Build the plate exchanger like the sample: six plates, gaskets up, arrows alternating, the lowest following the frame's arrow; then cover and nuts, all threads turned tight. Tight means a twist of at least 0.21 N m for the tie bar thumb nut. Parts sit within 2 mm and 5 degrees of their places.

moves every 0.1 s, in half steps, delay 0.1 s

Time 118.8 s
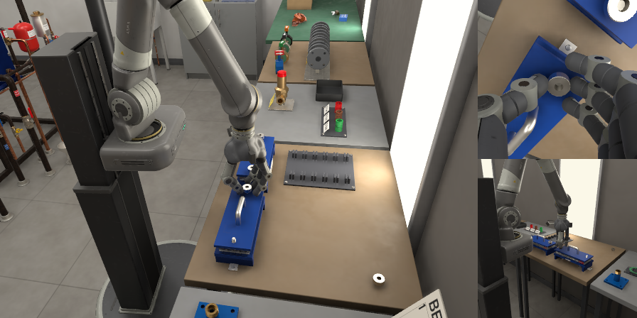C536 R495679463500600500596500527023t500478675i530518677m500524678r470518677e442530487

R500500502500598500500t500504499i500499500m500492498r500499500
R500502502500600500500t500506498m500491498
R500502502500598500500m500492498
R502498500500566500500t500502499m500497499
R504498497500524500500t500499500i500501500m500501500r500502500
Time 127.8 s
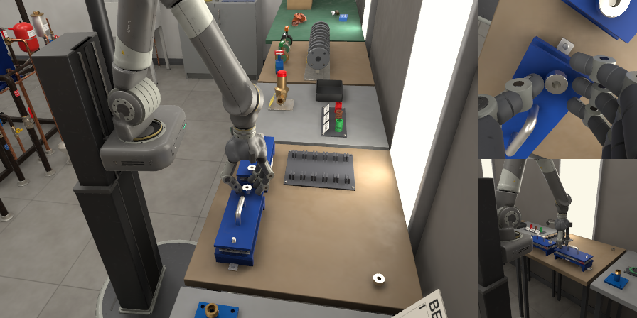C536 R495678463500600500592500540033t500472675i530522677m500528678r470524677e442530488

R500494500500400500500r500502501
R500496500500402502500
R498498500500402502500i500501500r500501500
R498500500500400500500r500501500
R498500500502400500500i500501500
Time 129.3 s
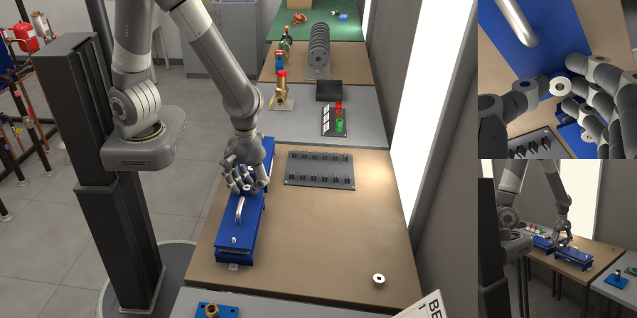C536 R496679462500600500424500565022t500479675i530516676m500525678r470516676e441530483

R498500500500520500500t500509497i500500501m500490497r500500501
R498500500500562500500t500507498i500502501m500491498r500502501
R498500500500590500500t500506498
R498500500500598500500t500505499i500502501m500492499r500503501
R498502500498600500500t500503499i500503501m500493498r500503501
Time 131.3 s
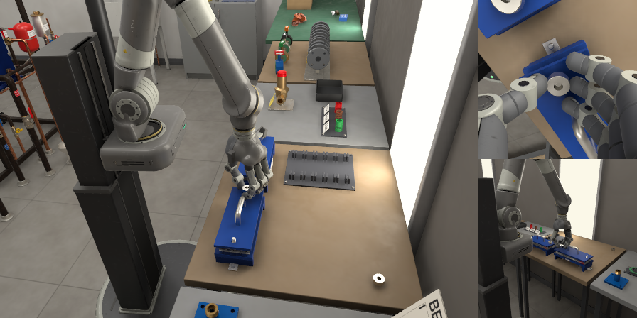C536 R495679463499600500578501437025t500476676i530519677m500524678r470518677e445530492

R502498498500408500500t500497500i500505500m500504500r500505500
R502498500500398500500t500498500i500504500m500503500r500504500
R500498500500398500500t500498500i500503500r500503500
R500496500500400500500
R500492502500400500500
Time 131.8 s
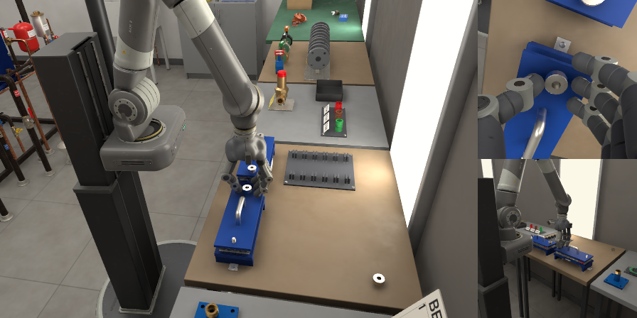C536 R496679463500600499598501519032t500472676i530525677m500527678r470524678e444530490

R498492502500400500500i500501500r500502500
R498494500502402500500
R500496500502400502500i500501501
R500498500500400500500
R500500500500400500500i500501500r500501500
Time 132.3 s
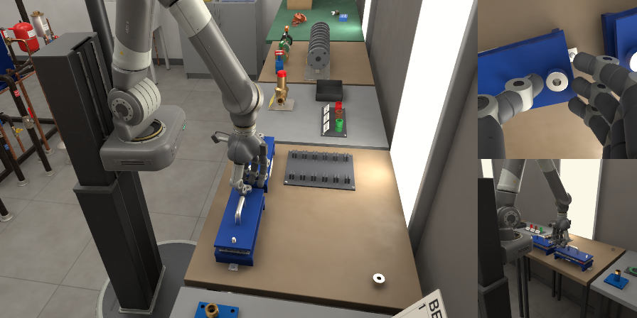C536 R495677463499600500539500592033t500471676i530526678m500527678r470526678e441530488

R498500500500400500500
R500502500500400500500t500501500i500499500m500499500
R500506500500402500500t500505500i500495500m500495500r500496500
R500510500500402500500
R500510498500416500500t500505500i500495500m500495500
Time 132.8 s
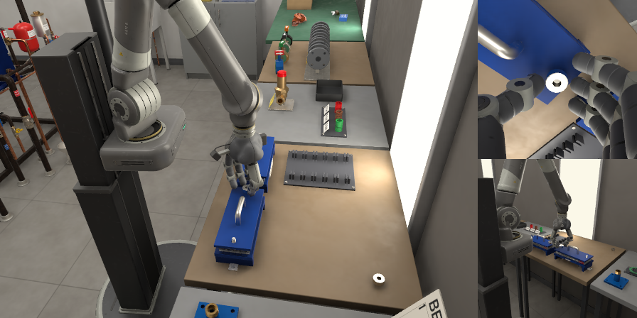C536 R495678463500600500447500585028t500474676i530524678m500525678r470525678e440530486

R500508496500456500500t500502500i500499500m500499500r500501500
R502504496500504500500t500510497i500496499m500494498r500496499
R502502498500556500500t500517493i500492497m500490496r500492497
R500502498500590500500t500517493m500488496
R498500500500598500500t500514495i500494498m500486496r500494499
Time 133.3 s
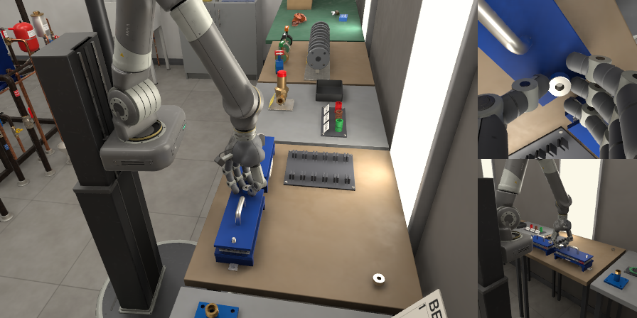C536 R496680462500600500446500584022t500479675i530516676m500525678r470518676e442530484

R498500502498600500500t500510497i500498500m500487497r500498501
R500500502498600500500t500508497i500501501m500489498r500500501
R500500502500600500500t500507498i500502501m500490498r500502501
R500500502500600500500t500504499i500504501m500492498r500504501
R500500502498600500500t500502499i500504501m500493498r500504501
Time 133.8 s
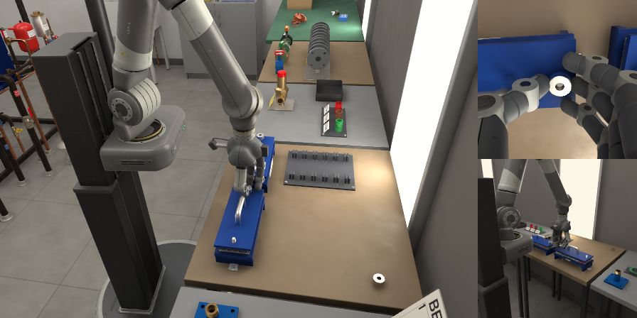C536 R495680462499600500539500592022t500479675i530515676m500525679r470516676e443530487

R500500502498600500500t500501499i500504501m500494498r500504501
R500500502500600498500t500501500i500503501m500495499
R500500500500600498500t500503499i500501500m500493498
R500500500500600500500t500507498i500499500m500492498r500499500
R500500502500600500500i500498500e510502517
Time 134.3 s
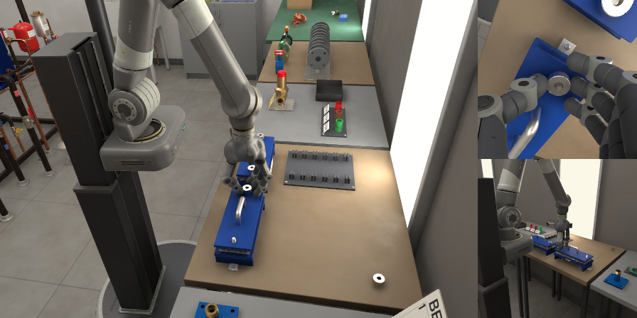C536 R495679463500600500598500520024t500477676i530519677m500524678r470520677e443530489

R500500502500600500500t500508498m500492498r500498500
R500500502500598500500t500507498
R502500500500586500500t500504499m500495499
R504498498500548500500t500501500m500498500r500501500
R504496497500500500500t500499500i500502500m500501500r500502500
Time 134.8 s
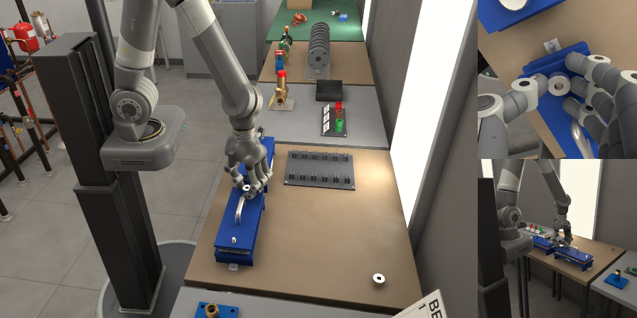C536 R495679463500600500578500438023t500477676i530517677m500524679r470518677e445530493

R504498497500448500500t500498500i500503500m500502500r500504500
R504498498500410500500t500497499i500505500m500504499r500505500
R502498500500396500500t500497499i500505500m500505500r500505500
R500498500500396500500t500498499m500502500r500503500
R500496500500400500500t500498499
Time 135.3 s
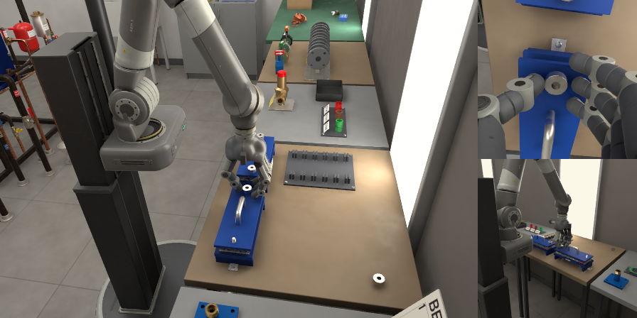C536 R496679463500600500600500498032t500472676i530522677m500528678r470524677e445530492

R500492500500400500500t500499500
R498492500500400500500i500502500
R498494500500400500500i500503501r500501501
R500496500500400502500r500502501
R500498500500400502500
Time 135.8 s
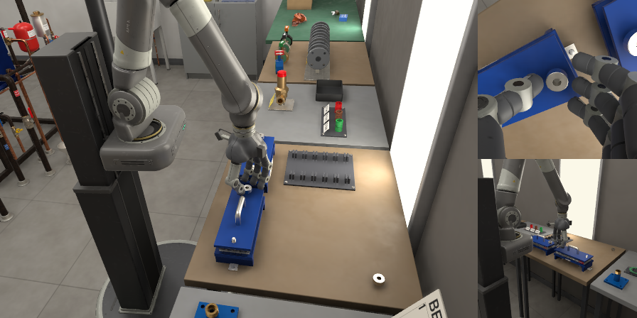C536 R495677463500600500558500581034t500471676i530525678m500528678r470526678e441529489

R500500500500400500500i500501500m500499500r500501500
R500500500500402500500i500501500
R500500500500402500500
R500504500500400500500t500505500i500495500m500494500r500495500
R498510500500400500500i500495500
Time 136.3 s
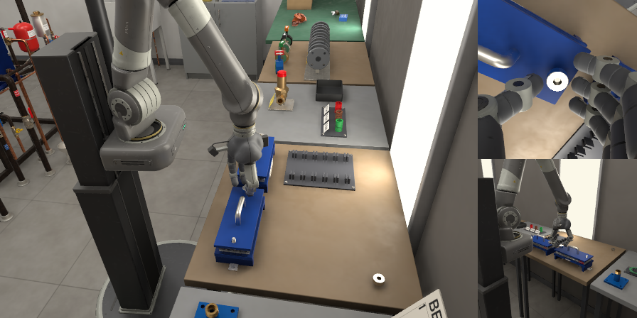C536 R495677463500600499457501590031t500472676i530526678m500526678r470526678e440529487

R498512500500414500500i500495500m500495500r500495500
R502508498500452500500t500502499i500499499m500498499r500499499
R504506497500500500500t500511496i500496498m500493497r500495498
R502504496500550500500t500518493i500492497m500489496r500492497
R500500498500586500500t500518493i500492497m500487496r500491497
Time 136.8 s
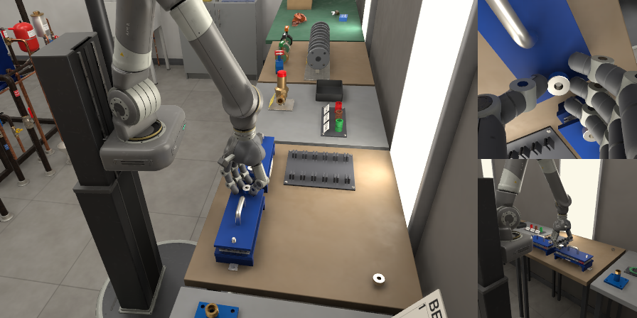C536 R496680463500600500431500573023t500478674i530520677m500524678r470520677e442530485

R498500500500600500500i500493498m500484495r500493498
R498500500500600500500t500514495i500497500
R498500502500600500500t500512496i500499501m500484496r500500501
R498500502500600500500t500510497i500501501m500487497r500502501
R500500502498600500500t500507497i500503501m500490497r500503501
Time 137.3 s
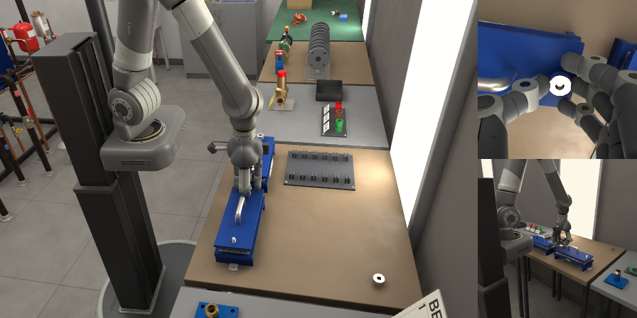C536 R495680462500600500519500598022t500479675i530512675m500525678r470512675e443530487

R500500502498600500500t500505498i500504501m500491497r500504501
R500500502500600500500t500502499i500505501m500492498r500504501
R500500502500600500500i500504501m500491498r500504501
R500500500500600500500t500506499i500501501m500490498r500501501
R500500500500598500500t500509497i500498500m500490497r500499500e506502517
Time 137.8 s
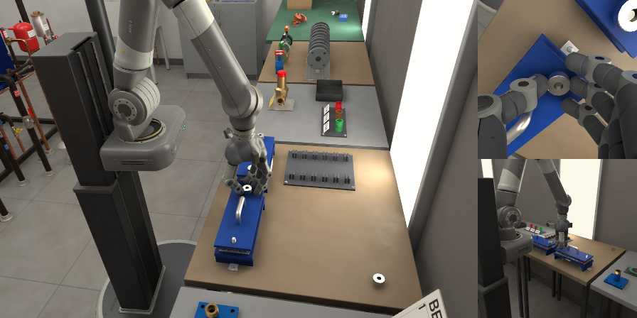C536 R495679463500600500592500540023t500477675i530518676m500523678r470517676e444530490

R500500502500600500500t500510497m500490497
R500502502498600500500t500509497
R500502502498602500500t500507498m500491498
R502500500500590500500t500504499i500501500m500494499
R504498498500550500500t500501500i500501500m500498500
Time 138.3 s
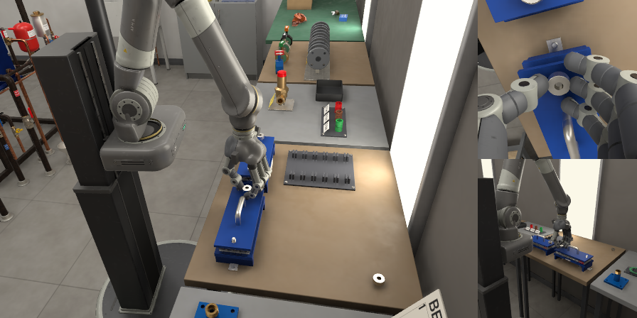C536 R495679463500600499585500447023t500478675i530516676m500524679r470516676e445530494

R504498497500514500500t500499500m500501500r500501500
Rt500498499i500503500m500503499r500503500
R502498498t500497499i500504500m500504499r500505500
Rt500497499i500505500m500504500r500505500
R502500500500500500500t500498500
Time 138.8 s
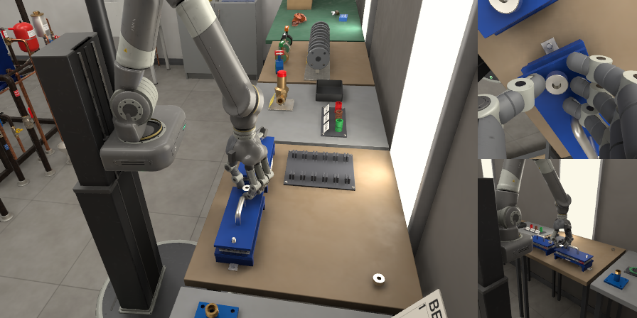C536 R495679463500600500577500436030t500473675i530519677m500527678r470520676e446531494

R500500500
R500500500500486500500
R500500500500446500500i500501500r500501500
R500500500500410500500i500503501m500499500r500503501
R500498500500398500500i500504501r500504501
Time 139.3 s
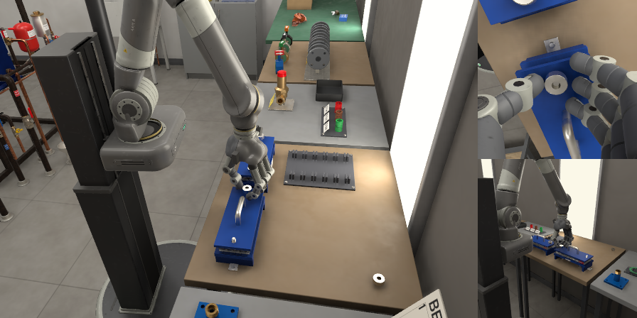C536 R496679463500600500592500460033t500472675i530522677m500528679r470522676e445531494

R498498502500396500500t500499500
R498496502500398500500r500502501
R500492500500400502500i500502501
R500492500500400502500
R500494500500400500500r500501500
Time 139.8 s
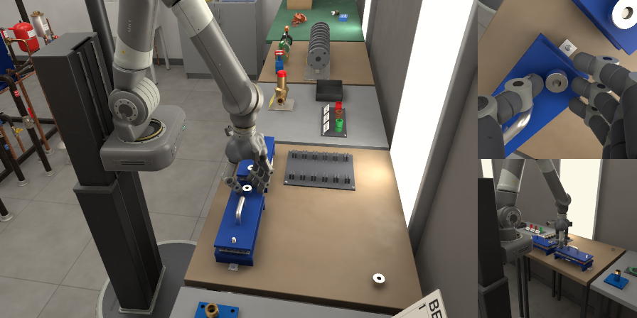C536 R495678463500600499584501555033t500471675i530526678m500527679r470526678e443530491

R500496500502400500500
R500498500500400500500
R500500500500402500500t500502501i500496500m500496500r500497500
R498506500500402502500t500504501i500494500m500494500r500495500
R498512500500400502500t500504500
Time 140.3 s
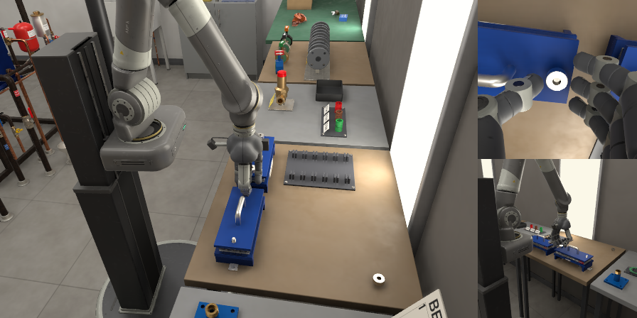C536 R495677463500600500502500600031t500472676i530525678m500525679r470526678e441530489

R500512498500426500500t500501500i500499500m500499500r500499500
R502508496500470500500t500507498i500497499m500496498r500497499
R500504496500522500500t500513495i500494497m500492497r500494498
R500502498500568500500t500518493i500491497m500489496r500492497
R498500498500594498500t500514494r500494498
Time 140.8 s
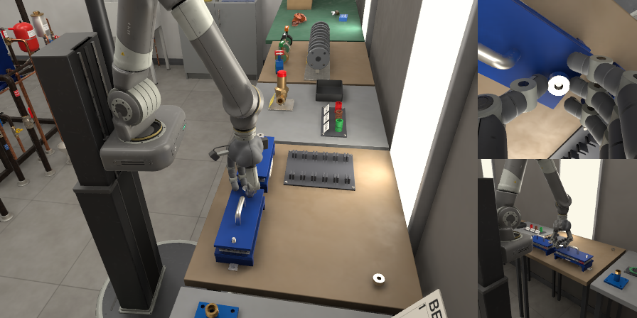C536 R495680462499600500475500597023t500478675i530518676m500524678r470519677e443530486

R498500500500600498500t500513495m500487496r500496499
R498500502500600500500t500511496
R500500502500600500500t500510497r500500501
R500500502498600500500t500508498i500501501m500487497r500501501
R500500502498600500500t500508498m500489497r500502501e508500519
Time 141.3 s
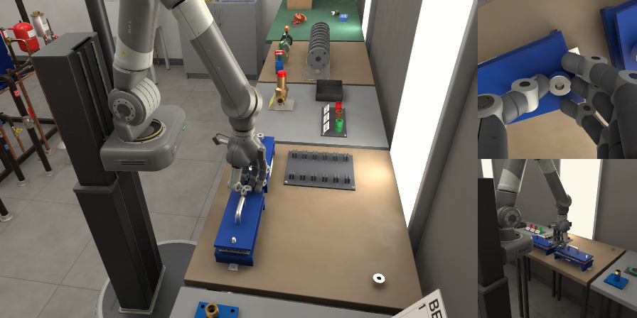C536 R495680462500600500566500576022t500479675i530513675m500524678r470515676e443530489

R500500502500600500500t500507498i500502501m500490498
R500500502500600500500t500505499i500502501m500492498r500503501
R500500502500600500500t500503499i500503501r500503501
R500500502500600500500t500502499i500503501m500493498r500503501
R502500502500602500500t500501500i500503501r500503501
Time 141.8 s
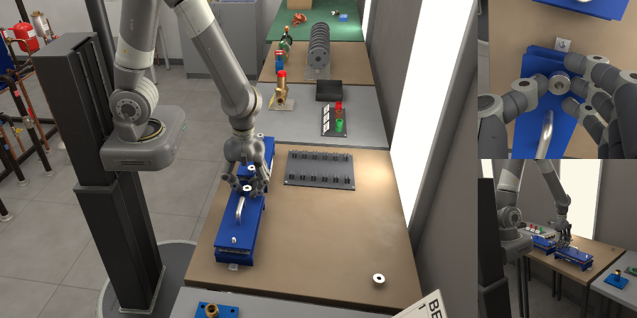C536 R495680463500600500599500489023t500478676i530516677m500524679r470518677e445530493

R502500502500598500500t500501500m500495499
R502498500500564500500t500501500i500499500m500498500r500499500
R502496498500518500500i500499499m500501500r500499499
R502498496500462500500t500499500i500501500m500503500r500501500
R502498498500416500500t500498500i500503500m500504500r500503500
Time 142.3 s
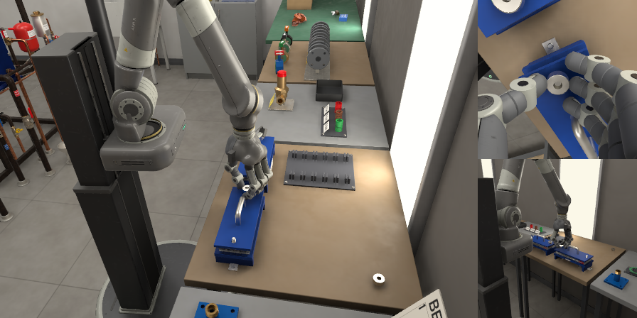C536 R495679463500600500580500441025t500476676i530517677m500524679r470519677e446531495

R502498498500398500500t500497499i500505500m500505500r500505500
R500498500500396500500t500496499i500507500m500502499r500505500
R500496500500396500500i500506500r500505500
R500494502500398500500t500498500i500505501m500499500r500503501
R500498502500400502500m500499500r500502501
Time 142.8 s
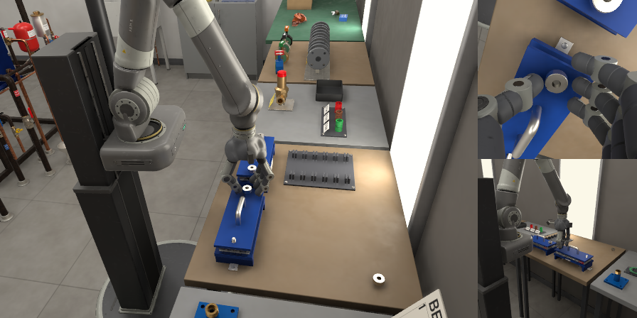C536 R495678463500600500594500533034t500471676i530525677m500528678r470525677e444530492

R500506500500402502500
R500506500500432500500
R500502500500472500500
hold
hold
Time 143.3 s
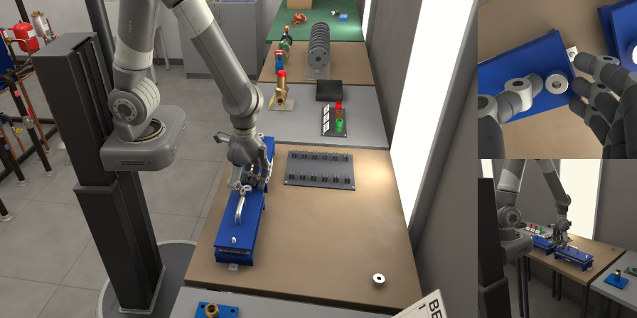C536 R495679463500600499559501581034t500471676i530526678m500527678r470527678e443530490

R498506500506502497500t500501500
R496512500509502493500t500506498i500497499m500497499r500497499
R495508495t500503500i500497500m500496500r500496500
R497508496502500498500t500510501i500490500m500489500r500490500
R498508498t500506499i500496499m500496499r500496499
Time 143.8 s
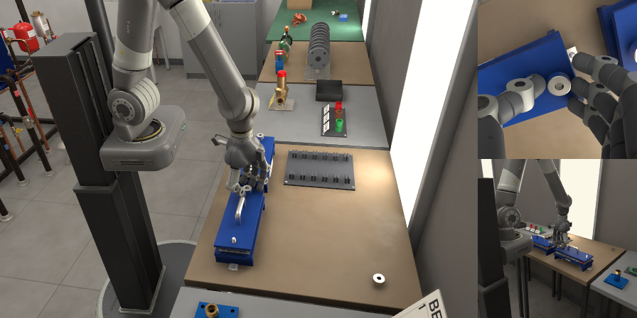C536 R495680462503600503559496580028t500474675i530524678m500525678r470524678e443530488

Rt500515494i500493497m500491496r500493497
Rt500522489i500491495m500486494r500491495
R500506500502508500500t500519491i500492497
R500504502502542500500t500520492i500492498m500482495r500492498
R500504504500578500500m500481495
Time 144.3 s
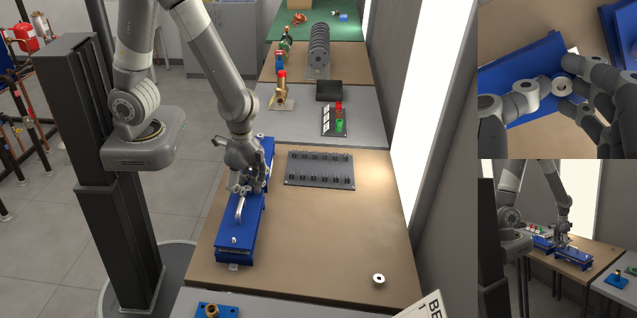C536 R494680462503600504564495576021t500482673i530512674m500526677r470512673e443530488

R499504506500592500500m500480495
R501504506500594500500t500519492i500498500m500478494r500498500
R503504506498594500500
R505504507498594500500
R505504505500594500500e513502524
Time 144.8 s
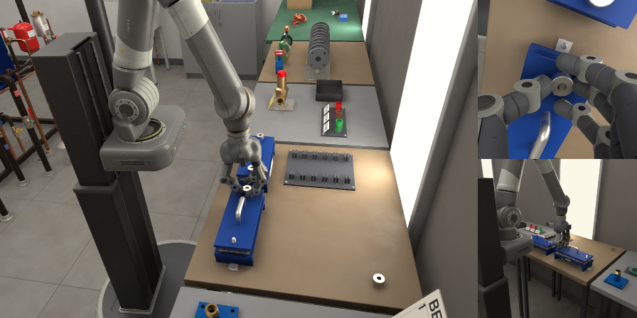C536 R494680463505600500600495501021t500482673i530507673m500526678r470507673e442530491

R506504503500594500500
R508504503500594500500
R508504501500584500500
R506504501500552502500
hold
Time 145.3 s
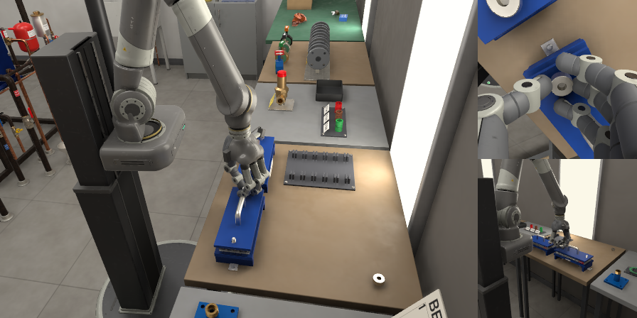C536 R494680464504600496570495429021t500482673i530507673m500526678r470507673e444530497

hold
hold
R504502498t500512495m500486496r500499500
R504500498t500502499m500497500r500499500
R504498498t500499500i500501500m500501500r500501500
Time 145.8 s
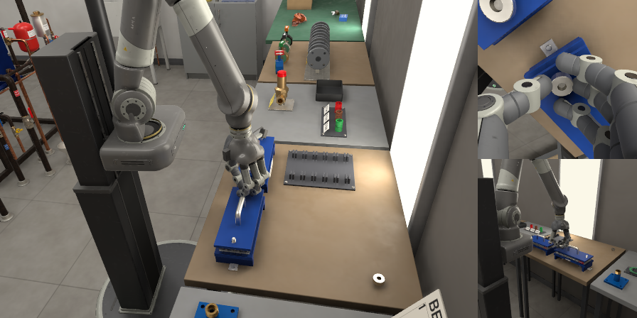C536 R494680464503600496568495427022t500482673i530507673m500527678r470507673e445530497

R504496498t500498500i500503500m500502500r500504500
R502494498t500497499i500505500m500504499r500505500
R502490498t500494500i500511502m500506500r500511502
R502480498t500489501i500516503m500505500r500517503
R507472495t500489502i500516504m500501500r500516504
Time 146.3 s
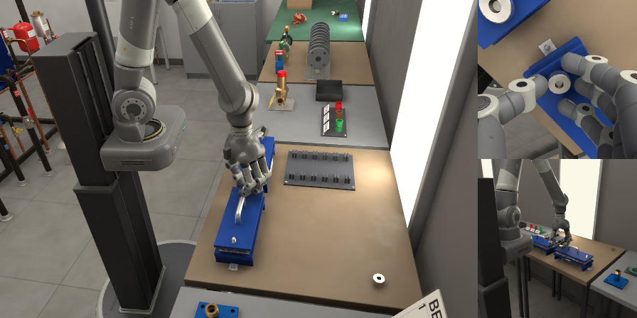C536 R495678463503600496568495426033t500476674i530515674m500532678r470515674e443530497

R520468482500496500500t500494502i500511503m500498500r500511503
R537470464500494500500i500507502r500506502
R559484443500490500500r500504501
R575498427500486500500
R587508416500484500500
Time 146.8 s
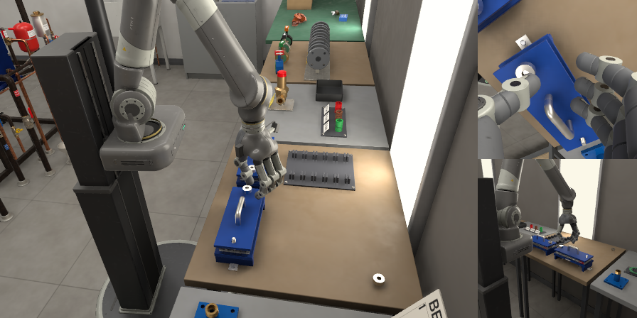C536 R505671454503600496572495431040t500468676i530529678m500531678r470529678e445530496

R593514411498484498500
R594516409498482496500
R594516409498482498500
R594514409498484498500
R594514409498484496500
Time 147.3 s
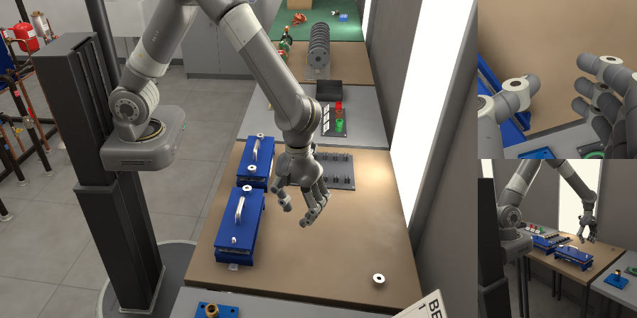C536 R534676426504600497583495445040t500468676i530530678m500531678r470530678e474547483

R594514409498482496500
R594514409498482496500
R591514414498484496500
R584514420498486498500
R576512425496486498500
